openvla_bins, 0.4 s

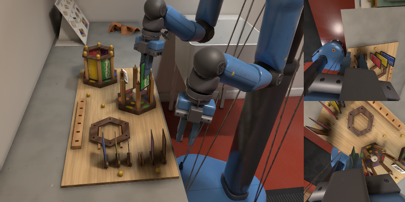R -26 -108 981, -16 89 42, -81 -37 45, 6. L 91 101 738, -20 86 47, -97 -23 1, 23. Base. Camera 726, 4 -82 -58

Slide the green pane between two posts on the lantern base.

129 90 169 122 166 159 0 128 128 128 128 128 128 61 128 128 128
